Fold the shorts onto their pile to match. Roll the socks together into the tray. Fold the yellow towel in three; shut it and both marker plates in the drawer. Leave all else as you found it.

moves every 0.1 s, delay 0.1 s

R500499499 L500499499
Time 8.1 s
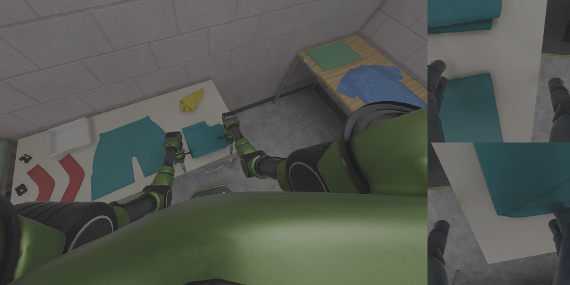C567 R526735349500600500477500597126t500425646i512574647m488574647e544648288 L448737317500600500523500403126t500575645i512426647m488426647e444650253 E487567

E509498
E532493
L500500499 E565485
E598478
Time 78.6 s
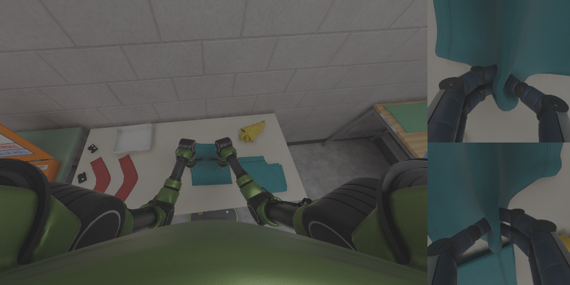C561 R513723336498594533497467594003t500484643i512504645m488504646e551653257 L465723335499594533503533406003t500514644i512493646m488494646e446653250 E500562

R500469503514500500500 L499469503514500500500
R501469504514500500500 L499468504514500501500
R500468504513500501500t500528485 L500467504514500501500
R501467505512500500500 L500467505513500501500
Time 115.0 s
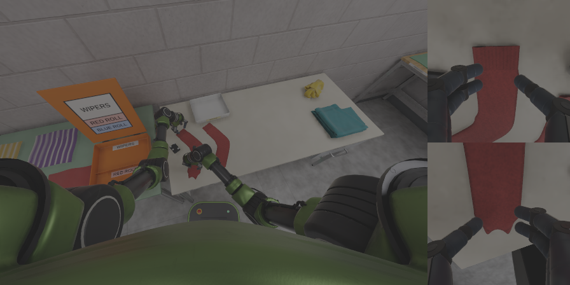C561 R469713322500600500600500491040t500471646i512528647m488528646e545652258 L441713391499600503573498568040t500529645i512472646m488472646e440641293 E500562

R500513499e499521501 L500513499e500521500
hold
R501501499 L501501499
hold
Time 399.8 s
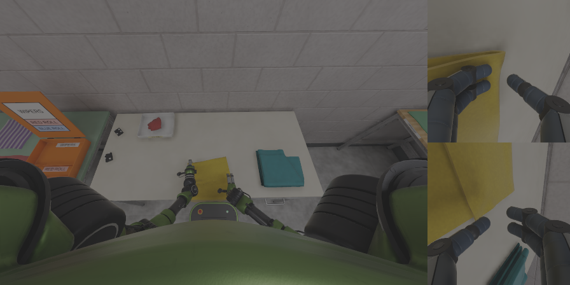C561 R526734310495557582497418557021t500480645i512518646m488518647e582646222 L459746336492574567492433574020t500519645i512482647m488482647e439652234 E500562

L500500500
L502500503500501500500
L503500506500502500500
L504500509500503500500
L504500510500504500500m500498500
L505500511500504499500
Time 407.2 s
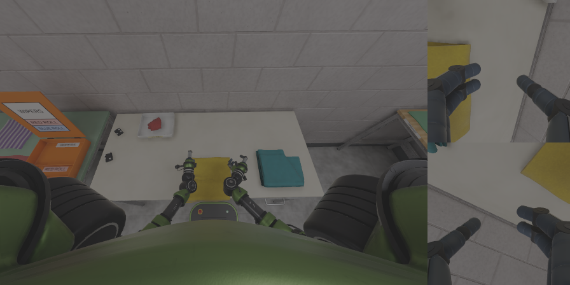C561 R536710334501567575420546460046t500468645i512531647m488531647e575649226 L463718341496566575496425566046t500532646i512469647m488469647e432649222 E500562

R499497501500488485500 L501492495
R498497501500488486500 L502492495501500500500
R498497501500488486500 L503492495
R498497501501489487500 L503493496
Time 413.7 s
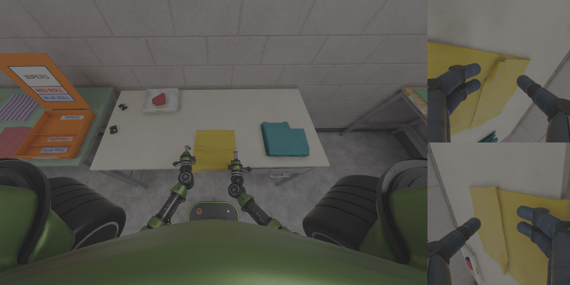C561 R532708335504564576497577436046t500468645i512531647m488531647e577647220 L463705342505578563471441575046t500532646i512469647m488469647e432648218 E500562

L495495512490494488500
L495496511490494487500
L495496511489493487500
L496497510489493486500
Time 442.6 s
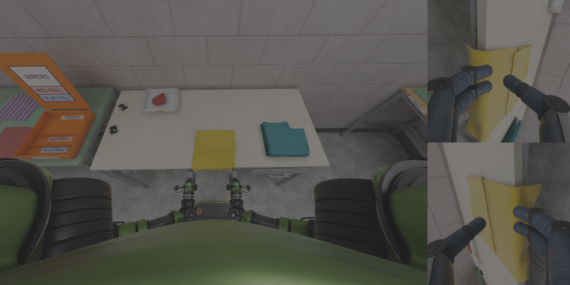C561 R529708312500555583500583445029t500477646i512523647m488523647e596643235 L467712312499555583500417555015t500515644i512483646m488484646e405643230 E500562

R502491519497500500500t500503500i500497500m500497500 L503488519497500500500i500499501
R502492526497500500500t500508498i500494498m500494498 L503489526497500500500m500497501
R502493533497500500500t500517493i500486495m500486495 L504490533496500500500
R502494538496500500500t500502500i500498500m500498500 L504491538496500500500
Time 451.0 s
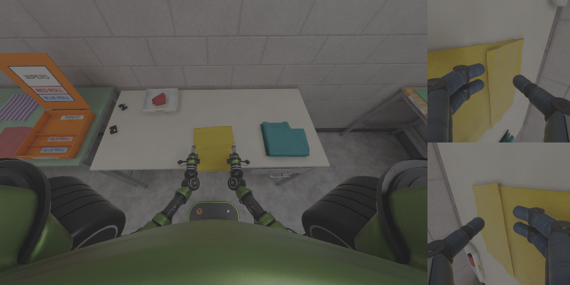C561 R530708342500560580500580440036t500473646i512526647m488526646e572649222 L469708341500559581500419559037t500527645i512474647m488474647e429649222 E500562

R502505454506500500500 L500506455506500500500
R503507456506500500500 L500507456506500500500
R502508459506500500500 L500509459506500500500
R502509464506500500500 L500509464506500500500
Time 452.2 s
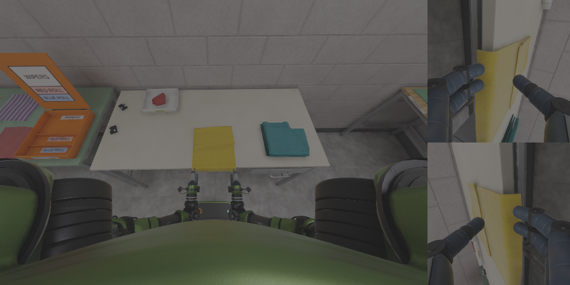C561 R532723313499543590501590457036t500473646i512526647m488526646e584649238 L470724313500542591500409542037t500527645i512474647m488474647e418649237 E500562

R500524509 L500523509
R500516508 L500515509
hold
hold
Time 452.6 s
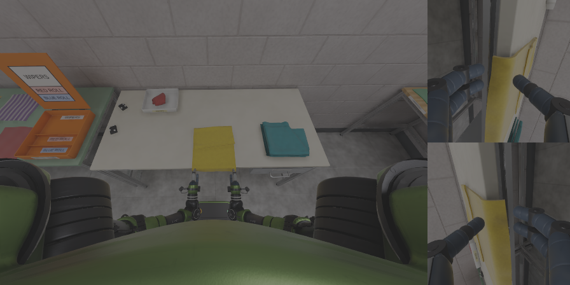C561 R532730316499542591501591458036t500473646i512526647m488526646e576651239 L470730316500541591500409541037t500527645i512474647m488474647e426651238 E500562

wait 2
R500500501 L500500500
R500502502 L499501502
R499503504 L499502503499499500500
R499503505500500501500 L499503504
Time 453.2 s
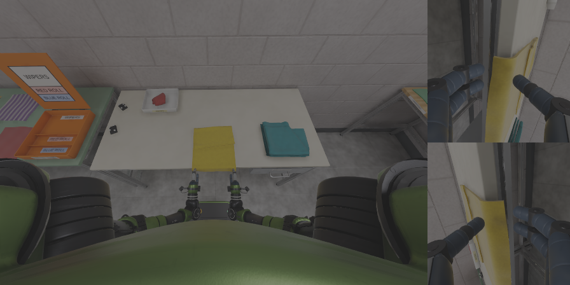C561 R532730316499542591501591458036t500473646i512526647m488526646e575651238 L469730316500542591500409542037t500527645i512474647m488474647e427651238 E500562

R500503505 L499502505
R500502505 L499501505
R500501506 L499500506
R500500507 L500500506
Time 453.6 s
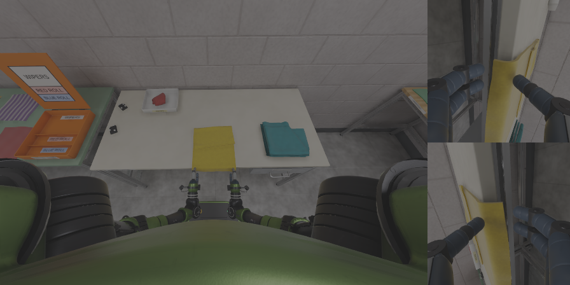C561 R532731318499542591500591458036t500473646i512526647m488526646e573651238 L469731318499542591499409542037t500527645i512474647m488474647e428651237 E500562

R500500507 L500500506
R500499506 L500500506
R500500506 L500500506
R500499506 L500500506
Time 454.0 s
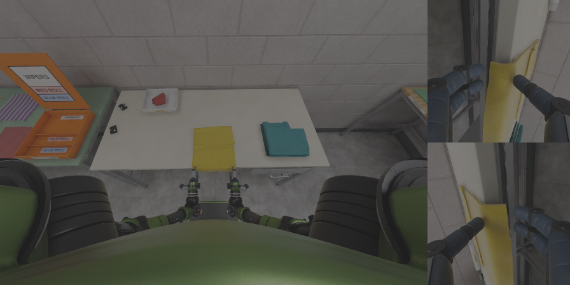C561 R532731321499543591500591457036t500473646i512526647m488526646e572652237 L469731321499542591499409542037t500527645i512474647m488474647e430652236 E500562

R500500507 L500499506
R500500507 L500500506
R500499506 L500499506
R500499504 L500499504
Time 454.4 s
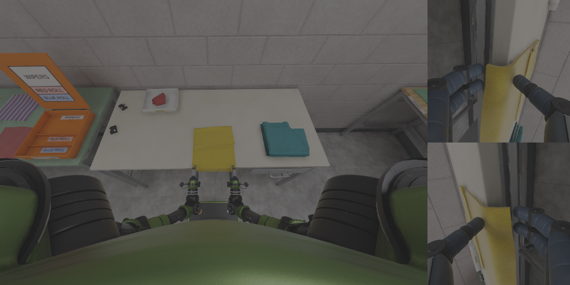C561 R532731323499542591500591458036t500473646i512526647m488526646e570652237 L469731323499542591499409542037t500527645i512474647m488474647e431652236 E500562

R500498502 L500498502
R500496500 L500496500
R500494498 L500494499
R500493498 L500493498
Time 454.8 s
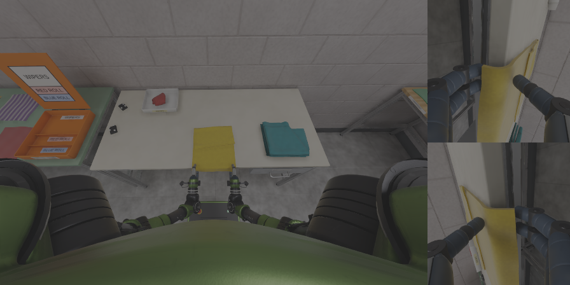C561 R532730324499543590500591457036t500473646i512526647m488526646e571652236 L469730324499543591499409543037t500527645i512474647m488474647e430652235 E500562

R500493497 L500493498
R500493497 L500493498
R500493497 L500494497
R500493497 L500494497
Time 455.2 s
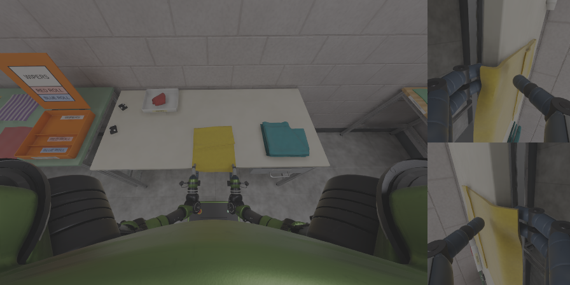C561 R532728323499543591500591457036t500473646i512526647m488526646e573651234 L469728323499543591499409543037t500527645i512474647m488474647e428651234 E500562

R500493497 L500494497
R500494497 L500494498
R500494497 L500494498
R500494497 L500494497
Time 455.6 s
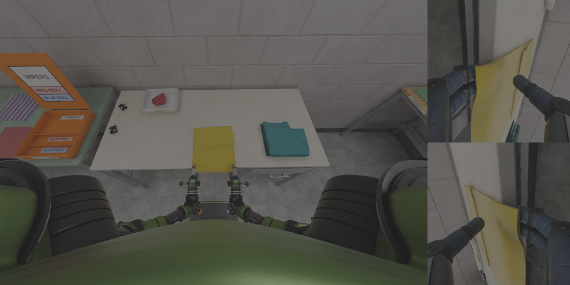C561 R532726322499543590500590457036t500473646i512526647m488526646e576650233 L469726323499542591499409542037t500527645i512474647m488474647e426650233 E500562

R500494498 L500494497
R500494498 L500494497
hold
hold
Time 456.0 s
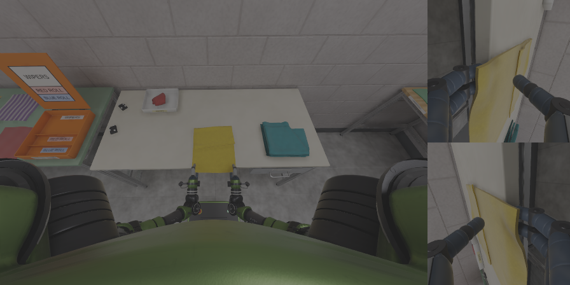C561 R532724322499543591500591457036t500473646i512526647m488526646e578650233 L469724322499542591499409542037t500527645i512474647m488474647e424650232 E500562

R500499499
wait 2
R500501499t500504500i500496500m500497500 L500500499t500497500i500504500m500504500
Rt500505500i500494500m500495500 L500501499500500501500t500495500i500506500m500506500
R500502498t500505500i500494500 L500502498i500506500
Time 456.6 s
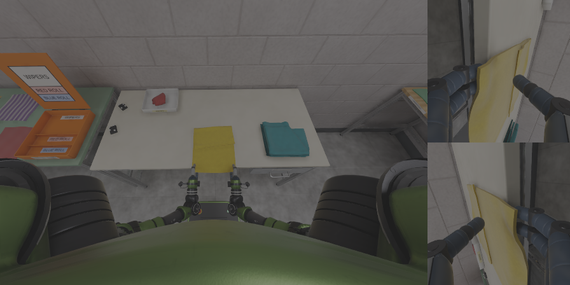C561 R532724321499542591500591458033t500475646i512525647m488525646e578650233 L469723321499542591499409542033t500526645i512476647m488475647e424650232 E500562

R500502498t500505500i500494500m500495500 L500503498t500495500i500506500m500506500
R500503498t500505500i500494500m500495500 Lt500495500i500506500m500506500
Rt500505500i500494500m500495500 L500502499t500495500i500506500m500506500
R500502498500501500500t500505500i500494500m500495500 L500502499t500495500i500506500m500506500
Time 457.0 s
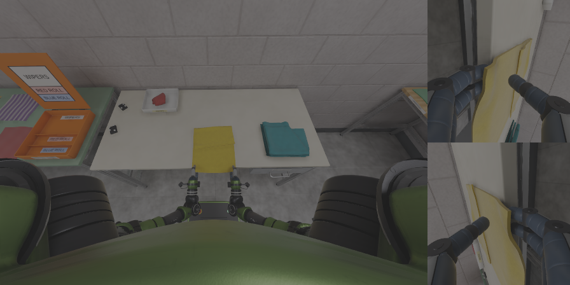C561 R532724321499542591500591458020t500481646i512517647m488519647e577650233 L469724321499542591500409542020t500519645i512483647m488482647e424650233 E500562

R500502498t500505500i500494500m500495500 L500503498t500495500i500506500m500506500
R500503498t500505500i500494500m500495500 Lt500495500i500506499m500506499
R500503498t500505500i500494500m500495500 L500502498t500495500i500506499m500506499
Rt500505500i500494499m500495500 L500502498t500495500i500506500m500506500
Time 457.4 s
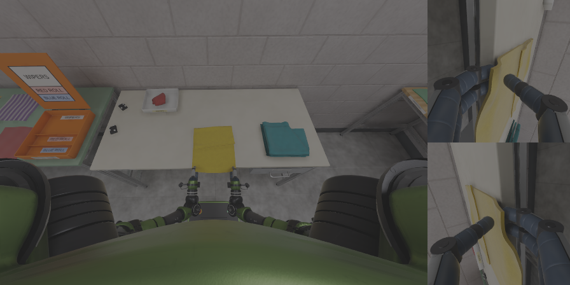C561 R532725320500542591500591458008t500487646i512511647m488513647e577650234 L469725321499542591500409542007t500513645i512490647m488489647e425650234 E500562

R500502498t500505500i500494499m500495500 L500503498t500495500
R500502498t500505500i500494500m500495500 Lt500495500i500505500m500505500
R500502498t500506500m500494500 L500502499t500494499i500507499m500506499
Rt500502499i500493499m500494499 Lt500498499m500507499
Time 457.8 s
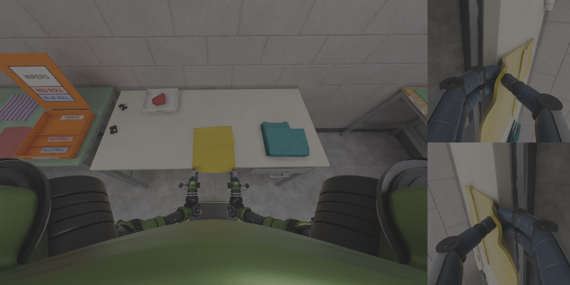C561 R532726320500542591500591458001t500490647i512507648m488509647e577650235 L469726320499542591500409542002t500511647i512493648m488492648e425650234 E500562

Rm500493499 Lt500491496i500507497m500507497
Ri500495498m500492499 Lt500478489i500517492m500516492
Rt500511496i500491496m500494497 Lt500467480i500525485m500524486
Rt500524488i500482491m500486492 Lt500465477i500528483m500526484
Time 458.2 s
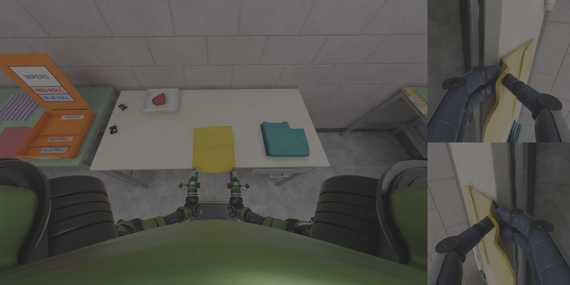C561 R532726320500542591500591458001t500487647i512505648m488505648e577650235 L469727320499542591500409542000t500511646i512494648m488495647e425651234 E500562

Rt500534479i500474485m500478486
Rt500536476i500471482m500475484
hold
Rm500476486
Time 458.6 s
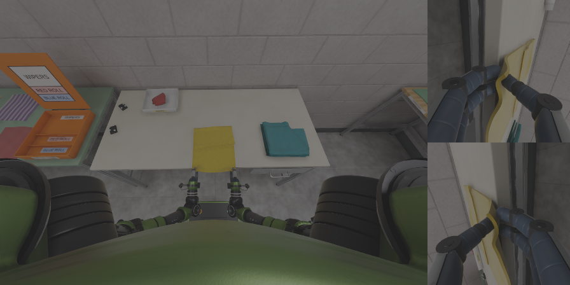C561 R532726320500542591500591458000t500491646i512503647m488504646e577650235 L469727320499543591500409543000t500511646i512494648m488495647e425651234 E500562

Rt500533478i500474484
hold
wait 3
R500493502498500500500 L500493501498500500500
R500486504496500500500 L500486503496500500500
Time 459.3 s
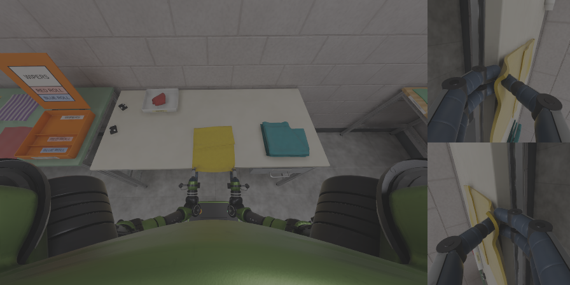C561 R532726320500543590500590457000t500491645i512502647m488504646e577650235 L469726320499543590500410543000t500510646i512494648m488495647e425650234 E500562

R500481505495500499500 L500481505495500499500
R500480506494499500500 L500479505494501499500
R499480507494499500500 L500480506494501500500
R499480508494499500500 L500480507494500500500
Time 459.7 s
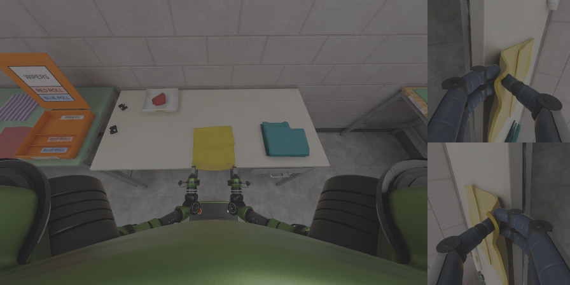C561 R531719322499550587500587450000t500491645i512502647m488504646e582648228 L469719322500550587500413550000t500510646i512494648m488495647e419648227 E500562

R500481509494500500500 L499481509494500500500
R500482510494500500500 L500481510494500499500
R500482512493500500500 L499482511493500500500
R500482513492500500500 L500482512492500500500
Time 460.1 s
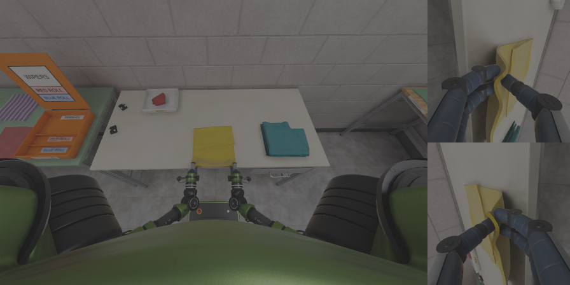C561 R531713326500557582501582443000t500491645i512502647m488504646e583646222 L469713326500557582500418557000t500510646i512493648m488495647e418646221 E500562

R500482515491500500500 L500482513491500500500
R499482516491500500500 L500482515491500500500
R499482518491500500500 L500482517490499500500
R499482520490500500500 L499483519490499500500
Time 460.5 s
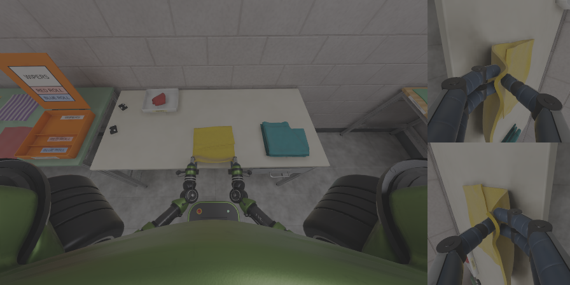C561 R531707331500566575501575434000t500492645i512502647m488505646e580645218 L469707331499566575500425566000t500510646i512493648m488495647e421645217 E500562

R500483522490500500500 L500483521490500499500
R499484523490500500500 L500484522490500499500
R499486523490500500500 L500486522490500500500
R499487524490500500500 L500487522490500500500
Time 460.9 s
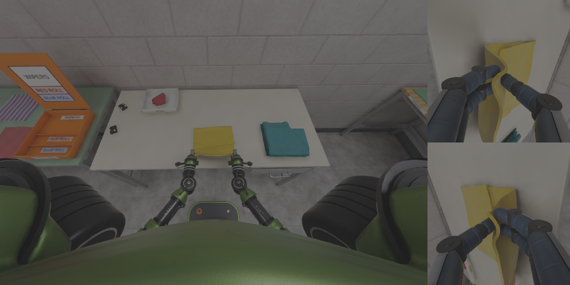C561 R531702339500575566501566425000t500492645i512502647m488505646e573647218 L469702338499575566499434575000t500510646i512493648m488495647e428647217 E500562

R499488525490500500500 L500488524490500500500
R499489527490500500500 L499489525490499500500
R499490528489500500500 L499490526489499500500
R499491528489500500500 L499492527489500500500
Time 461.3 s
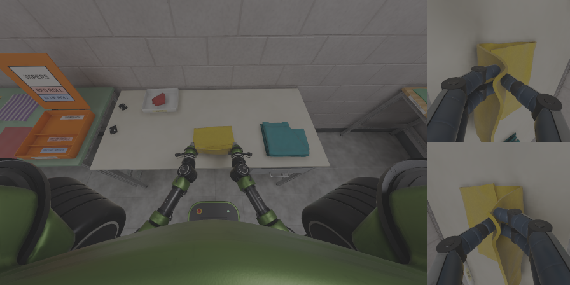C561 R531698349500583556501556417000t500492645i512502647m488505646e566650225 L468698347499583556498444583000t500510646i512493648m488495647e435650223 E500562

R499492529489500500500 L500492528489500500500
R499494529489499500500 L500493528489500500500
R499496529489499500500t500532479 L501495527489500500500
R499497528490499500500 L500497527490500500500
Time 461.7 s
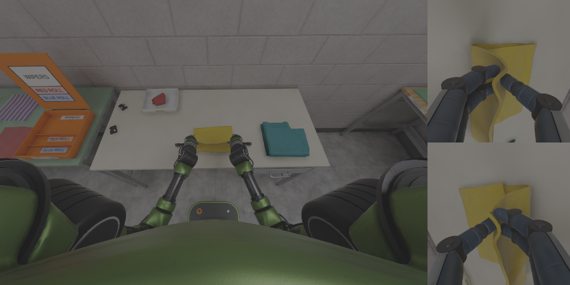C561 R530696359500590544501544410000t500492645i512502647m488505647e559653237 L468696357499590544498456590000t500510645i512493648m488495647e441653235 E500562

R499498528490500500500 L500499526490500500500
R499501528490500500500 L500501527490499500500
R499502529491500500500m500475485 L500503526491499500500
R500504529491500500500 L499504527491499499500
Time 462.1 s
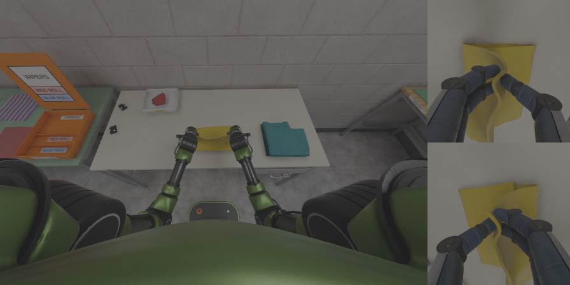C561 R530697369500594533501533406000t500492645i512502647m488505647e554653251 L468697366499594533497467594000t500510645i512493648m488495647e446653248 E500562

R500505528491500500500 L499505526491500499500
R499506526491500500500 L500506525491500499500
R499507525492501500500 L500507523492500500500
R499507523492501500500 L500507522492499500500
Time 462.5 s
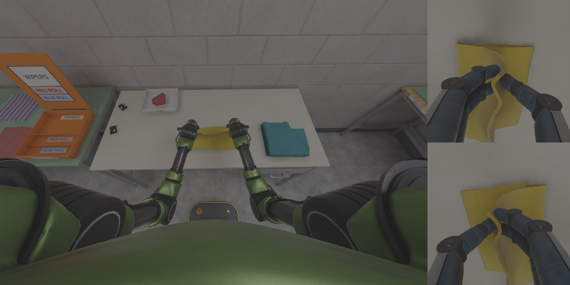C561 R529699379500598522501522403000t500492645i512502647m488505647e551652265 L468699375500597522496478597000t500509645i512493648m488495647e449652261 E500562

R500508522493500500500 L499508520493499500500
R500509520494500500500 L499510520494499500500
R500512519495500500500 L499512518495500500500
R499513518495500500500 L500513517495500500500t500467479
